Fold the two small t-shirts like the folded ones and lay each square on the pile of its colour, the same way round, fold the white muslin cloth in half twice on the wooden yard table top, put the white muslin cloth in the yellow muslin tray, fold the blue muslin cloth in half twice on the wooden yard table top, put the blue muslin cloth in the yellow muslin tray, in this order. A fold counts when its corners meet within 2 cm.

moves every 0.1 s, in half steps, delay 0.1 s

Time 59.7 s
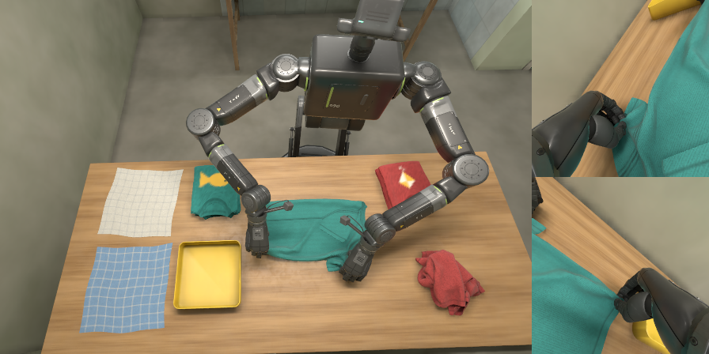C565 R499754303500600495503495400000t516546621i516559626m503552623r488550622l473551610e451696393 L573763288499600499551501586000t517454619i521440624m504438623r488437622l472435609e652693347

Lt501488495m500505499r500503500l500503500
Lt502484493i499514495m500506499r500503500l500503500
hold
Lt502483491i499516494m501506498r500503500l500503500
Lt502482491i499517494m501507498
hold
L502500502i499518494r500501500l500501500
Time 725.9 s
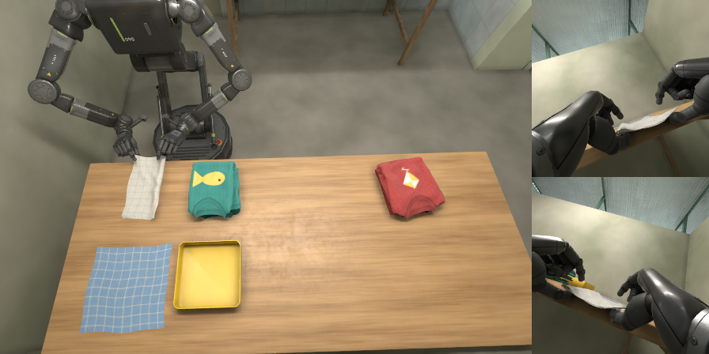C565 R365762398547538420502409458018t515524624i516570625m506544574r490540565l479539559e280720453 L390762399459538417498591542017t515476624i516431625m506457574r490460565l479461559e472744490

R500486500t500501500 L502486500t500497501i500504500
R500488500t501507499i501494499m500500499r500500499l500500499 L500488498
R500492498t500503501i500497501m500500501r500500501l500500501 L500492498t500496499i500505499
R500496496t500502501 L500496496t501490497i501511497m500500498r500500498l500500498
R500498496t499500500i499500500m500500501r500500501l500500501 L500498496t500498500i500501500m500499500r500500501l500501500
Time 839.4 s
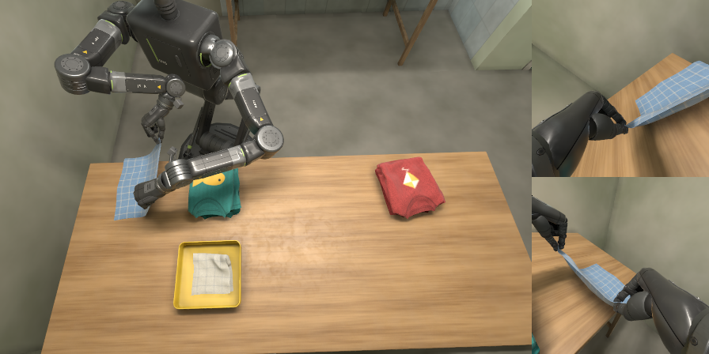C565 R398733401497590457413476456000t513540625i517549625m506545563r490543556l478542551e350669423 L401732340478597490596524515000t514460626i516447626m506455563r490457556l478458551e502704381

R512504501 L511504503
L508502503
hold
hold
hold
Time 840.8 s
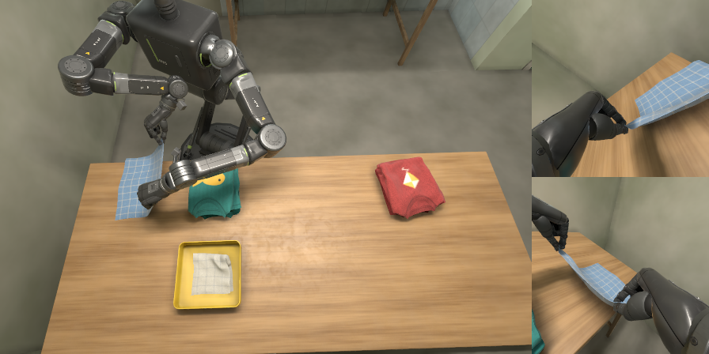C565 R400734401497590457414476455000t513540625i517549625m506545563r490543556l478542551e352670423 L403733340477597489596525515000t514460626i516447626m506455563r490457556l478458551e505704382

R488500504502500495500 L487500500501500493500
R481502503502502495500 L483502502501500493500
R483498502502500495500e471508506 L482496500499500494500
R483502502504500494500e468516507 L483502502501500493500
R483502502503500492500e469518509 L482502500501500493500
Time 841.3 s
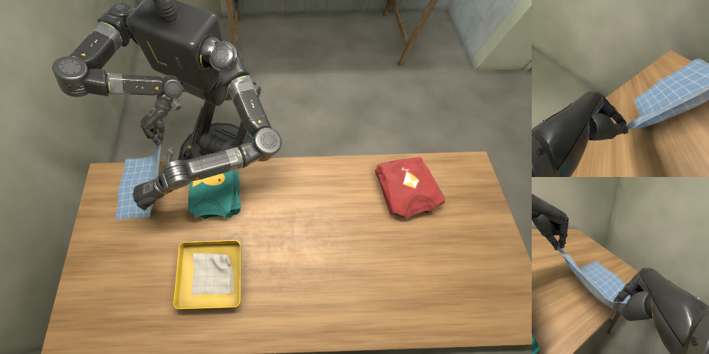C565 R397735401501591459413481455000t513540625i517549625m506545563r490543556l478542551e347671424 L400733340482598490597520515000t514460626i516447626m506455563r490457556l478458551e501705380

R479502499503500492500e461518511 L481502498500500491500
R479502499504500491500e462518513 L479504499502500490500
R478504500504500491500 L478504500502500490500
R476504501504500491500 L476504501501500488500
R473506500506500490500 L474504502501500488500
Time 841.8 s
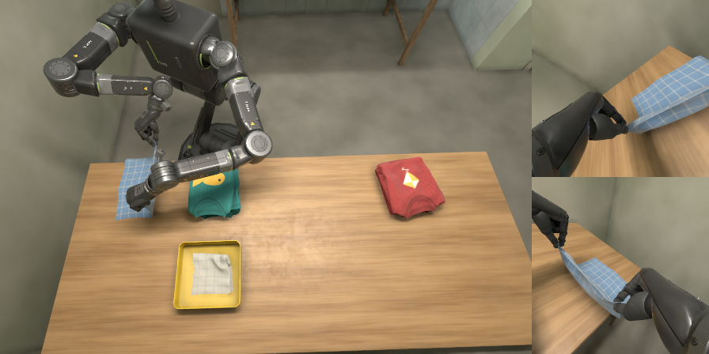C565 R391736401508592462412489455000t513540625i517550625m506545563r490543556l478542551e337675427 L395735339490599492598511516000t514460626i516447626m506455563r490457556l478458551e493705377

R473506500505500488500 L473506500503500487500
R473506500505500488500 L470506499503500487500
R471506501507500487500 L469508500502500486500
R470508499506500486500 L469508500501500484500
R469510500506500486500 L470508502501500484500
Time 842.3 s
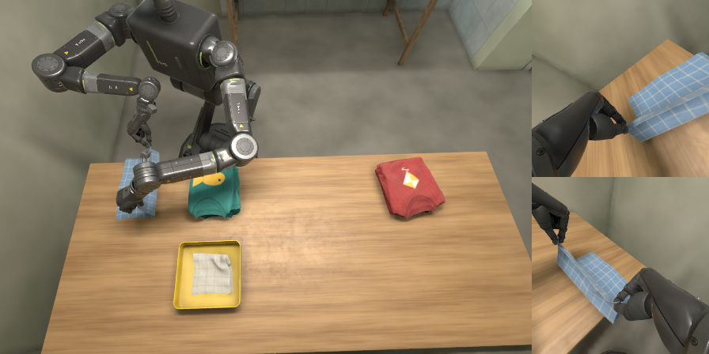C565 R385738400518593468411501454000t512540625i517550625m506545563r490543556l478542551e325677433 L388738338502600494599499516000t514460626i516447626m506455563r490457556l478458551e482703373

R469510500506500486500 L467508501502500486500
R470510499508500485500 L469510500502500486500
R470512499508500485500 L469512500501500484500
R471514501507500487500 L469514500501500484500
R473516500507500487500 L469514500502500486500
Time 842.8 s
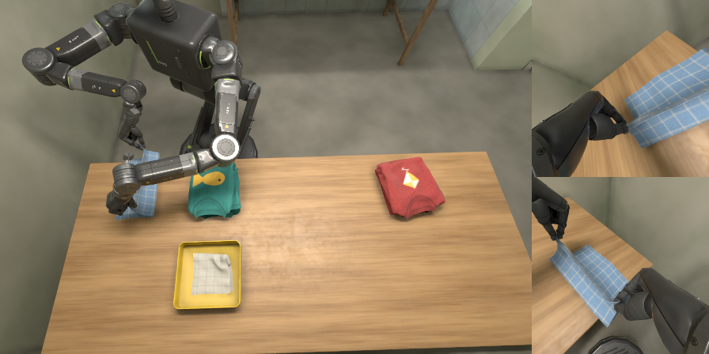C565 R377742400530592474412516455000t512541624i517550625m506545563r490543556l478542551e313679443 L380741338517598496597484516000t514460626i516447626m506455563r490457556l478458551e468701372

R475518499507500487500e468506534 L473516500502500486500
R475518499507502487500 L476516501502500486500
R476518501505500488500 L476516501502500486500
R479518502505500488500 L478518500501500488500
R480516501505500488500 L479518499501500488500
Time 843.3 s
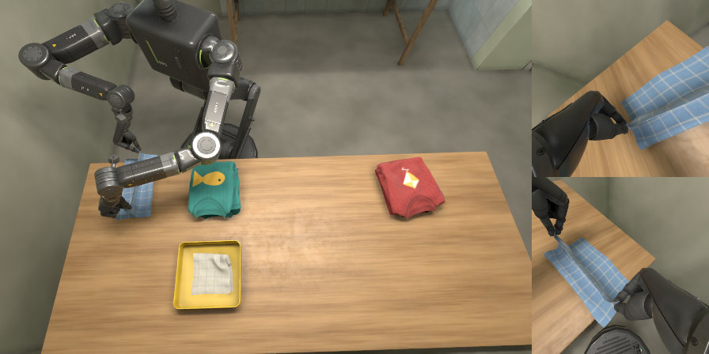C565 R371747400541589479415529456000t511541624i518549625m506545563r490543556l478542551e304682452 L373746338530595498595471515000t514460626i516447626m506455563r490457556l478458551e454699372

R484514499504500491500 L482516500502500490500
R484514499503500492500 L482514500500500491500
R485514501504500494500 L484512499501500493500
R487512500504500494500 L485510501501500493500
R489512501504500494500 L487510502501500493500
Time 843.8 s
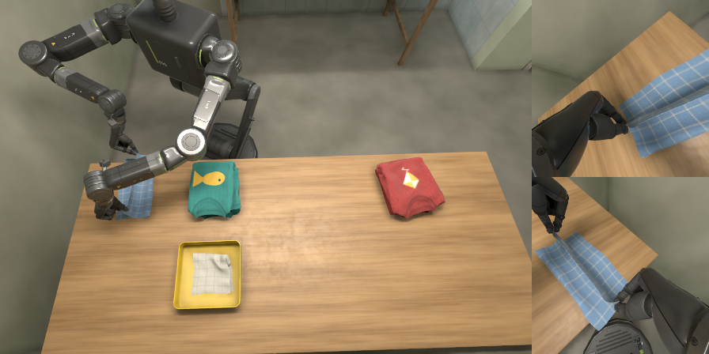C565 R367751399547586482417537458000t511541624i518549625m506545563r490543556l478542551e300685459 L369750338538593499592463515000t514460626i516447626m506455563r490457556l478458551e442698375

R491510500504500494500 L489510501499500494500
R489510501504500494500 L489510501500500496500
R491510500 L489510501500500496500
R491508500503500496500 L491508500500502496500
R494508501 L491506500500500496500
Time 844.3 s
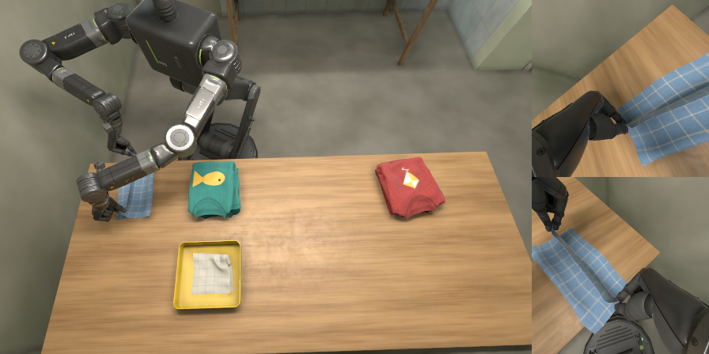C565 R364755399552584485419542459000t511541624i518549625m506545563r490543556l478542551e298687462 L365754338543590500589458514000t514460626i516447626m506455563r490457556l478458551e433697379

R496504500501500497500 L496504500
L499500503500500500500
hold
hold
hold
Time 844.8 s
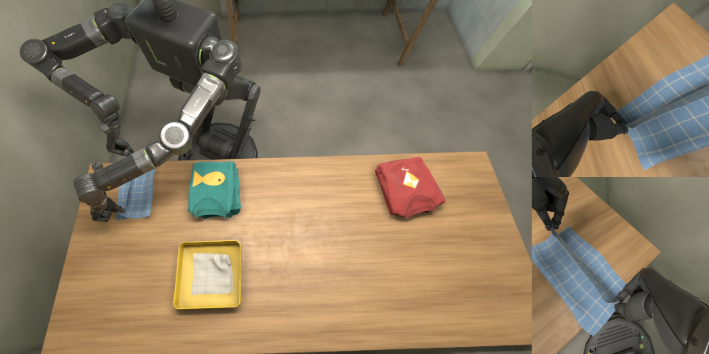C565 R363756399553583485420544459000t511541624i518549625m506545563r490543556l478542551e297688464 L364755337544590500589456514000t514460626i516447626m506455563r490457556l478458551e429696380

L503498501
R503498501
R504498500
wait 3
R499500503 L501500502
R496502502502500499500 L498502501499500498500
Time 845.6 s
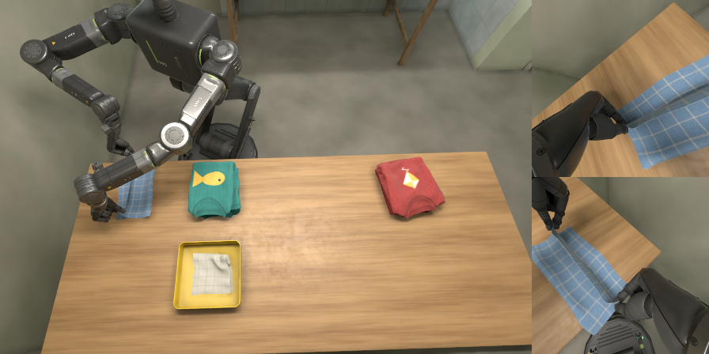C565 R363756399553583485420544459000t511541624i518549625m506545563r490543556l478542551e297688464 L364755337544590500589456514000t514460626i516447626m506455563r490457556l478458551e429696380

R495504503503500496500 L494506501500500496500
R492506502 L491506500500500496500
R487508502503502496500e494498510 L487510500502500495500
R486510503502500495500e493498513 L489510501
R486510503502500495500 L496504505498500496500e445484537
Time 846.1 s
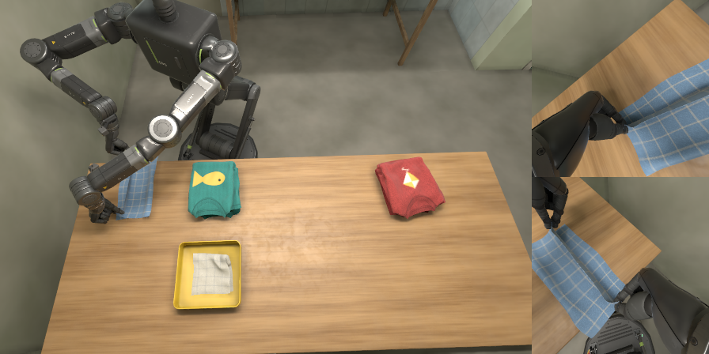C565 R361758399556582487421547460000t511541624i518549625m506545563r490543556l478542551e296688465 L361757337547588501587453514000t514460626i516447626m506455563r490457556l478458551e420694386

R487510502502500495500 L504500500499500498500e472488521
R494506501
hold
hold
hold
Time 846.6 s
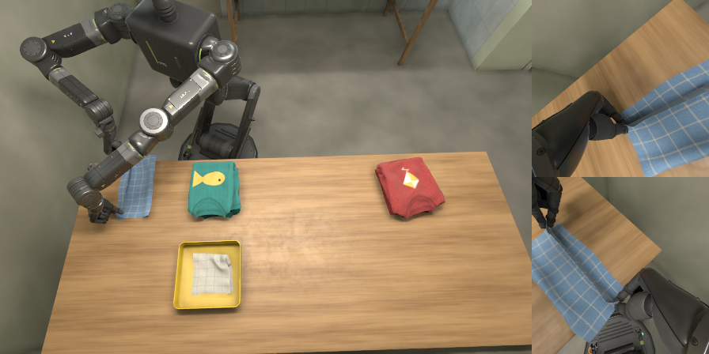C565 R358760399558580487423550460000t511541624i518549625m506545563r490543556l478542551e295689468 L361758337548588501587452514000t514460626i516447626m506455563r490457556l478458551e413692391

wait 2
R501498502502500499500 L504498503497502499500e514506488
R501500502 L502502504493504499500e528512477
R498502501502500499500 L501506502490506498500
R499504503502500499500 L499508503487506497500
R497506504503500496500 L497510504485508497500
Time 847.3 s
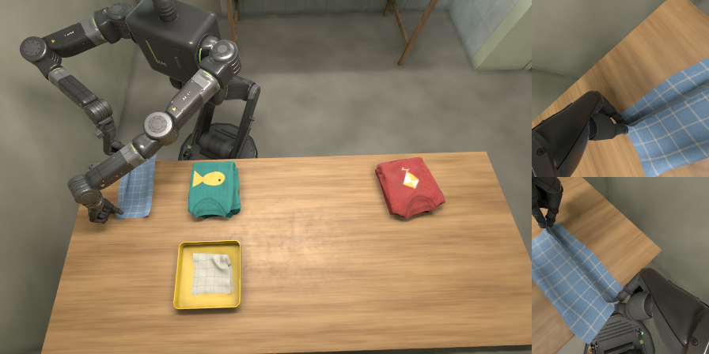C565 R358760399559580488423551461000t511541624i518550625m506545563r490543556l478542551e295688468 L361758337549587496587452513000t514460626i516447626m506455563r490457556l478458551e417694388

R499504503 L497510504486508498500
R499502503501500497500 L499506503488506499500
R499502503 L501504502493504499500
L503502501496502500500
hold
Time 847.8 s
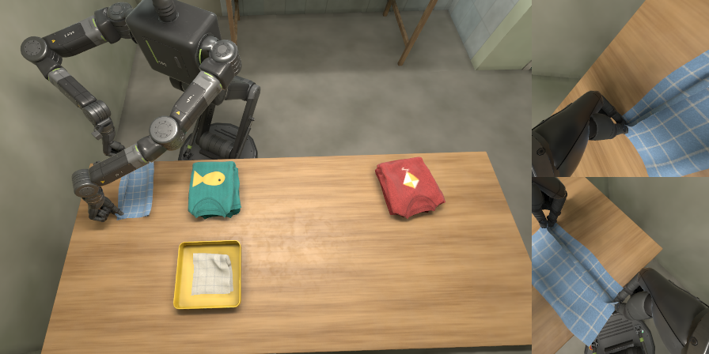C565 R357762400561579489424553461000t511542624i518550625m506545563r490543556l478542551e294689470 L359761337550585484586452514000t514460626i516447626m506455563r490457556l478458551e422696385

hold
hold
R504498503t506519492i503481491m500500501r500500501l500500501 L504496500t503476491i504522491m500500501r500500501l500500501
R505496504t505511496i501490495m500499505r500498503l501499503 Lt502484495i503514495m500501505r500501502
R506494504t504498499i498506500m500498510r500499505l501498507 L506494499t501498498i500500499m500501509r500501505l500501504
R505494504t504498500i499504500m500500508r500499505l500498504 L507492501t500497498i499501500m500499508r500502505l501502505
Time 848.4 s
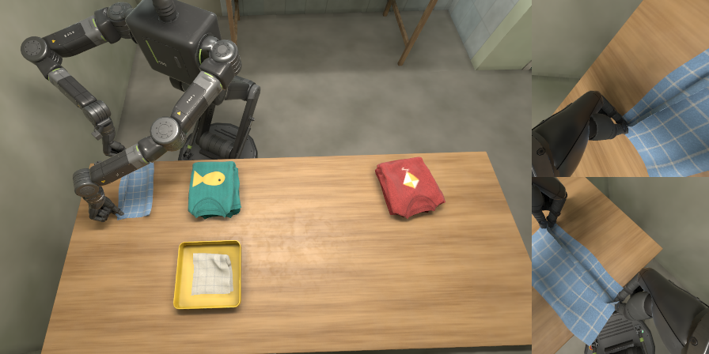C565 R357762400561579489424553461000t511542624i517550625m506545564r490542557l478541552e294689470 L359761337550585483586452514000t515461626i517448626m506455564r490457557l478458552e423697385

R506494504t505492501i499509500m500500506r500499504 L507492501t500502498i497495499m500500506r500501504
R506492504t504494501i499506500r500500502l500500502 L508494503t501500498i499498499m500501504
R506492504t502491500i499509500r500500502 L508494503t501506498i498492498m500501502r500500502l500500502
R506494504t500497500i500503500r500500502 L508494503t500503500i499497500r500500502
R506496504t499495500i500505500r500500502l501500502 Lt500507501i499493501r500500502l500500502
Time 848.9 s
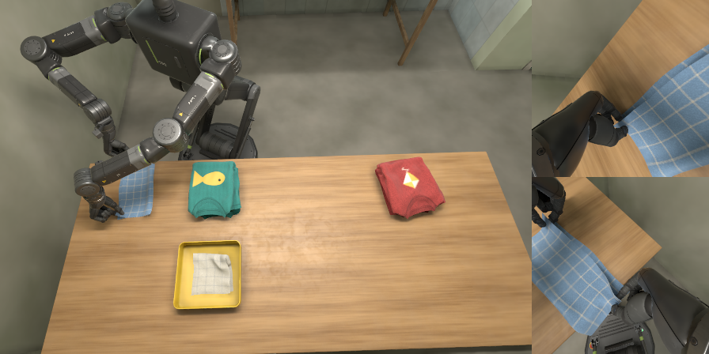C565 R358760401561579489424553462004t516533624i516560625m506544574r490541563l478539557e294689470 L361760337550585483586452514000t515462624i516444625m506457574r490459562l478460557e425696383

Rr500500502 L505494502t500507501i499494501r500500502
R503496501i499503500
Rr500499501 Lr500501501
Lr500501501l501501501
Li500499500
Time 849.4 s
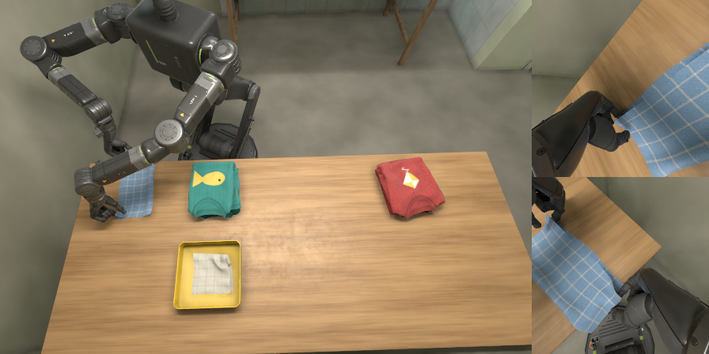C565 R359760401561579489424553462011t515529624i515565625m506544574r490541566l479539559e294689470 L361760337550585483586452514010t515471624i515436626m506456574r490459565l478460559e426696382

hold
hold
L504500500
hold
hold
L505498502
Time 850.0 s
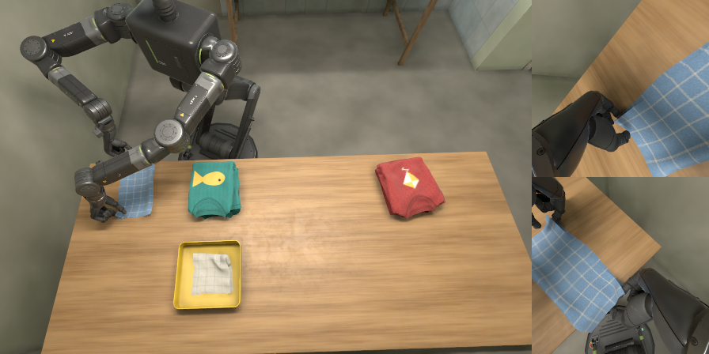C565 R358760401561579489424553462011t515529624i515565625m506544574r490540566l479539559e294689470 L361760337550585483586452514011t515472624i515435626m506456574r490460566l479461560e426696383

hold
hold
R499496503t500499500i500501500 L498496501498502501500t500501500i500499500
R496494505t500498500i500503500 L496494500497502504500t500502500i500497500
R490492507 L491492500496502505500
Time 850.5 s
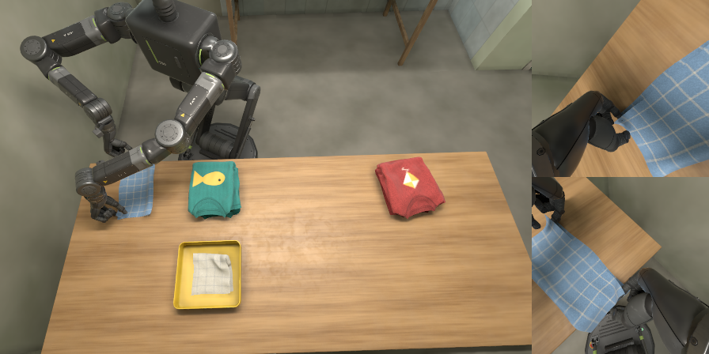C565 R358760401561579489424553462011t515528624i515565625m506544574r490540566l479539559e294689470 L362760337550585483587452514011t515472624i515435625m506456574r490460566l479461560e426697382

R488490508t500497500i500503500 L490490498496500506500t501502500
R488486506 L488486499496502509500
R488482506 L490482498494502510500t500502500i500498500
R488478506 L492480497494502510500
R488476506t500499500 L493476499495502512500
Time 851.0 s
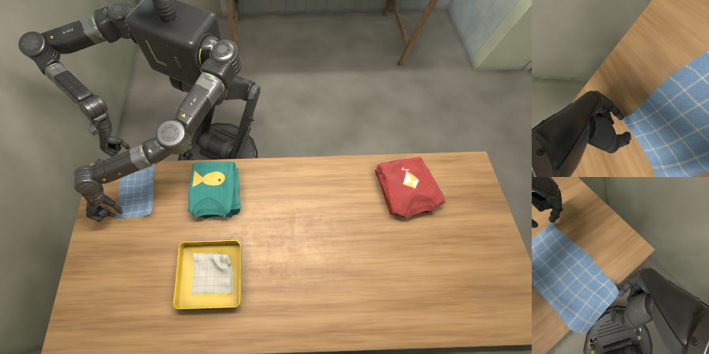C565 R355757403561579489424553462016t515525624i515568625m506544574r490540566l479539559e293687474 L358758336544587478590458514015t515474624i515432626m506456574r490460566l479461560e428696381

R488474506 L494474501495502512500
R491472505 L496474500496500509500
R495474503 L497476499497500508500
R499478503 L498478501498500505500
R501482502 L503482501498500505500
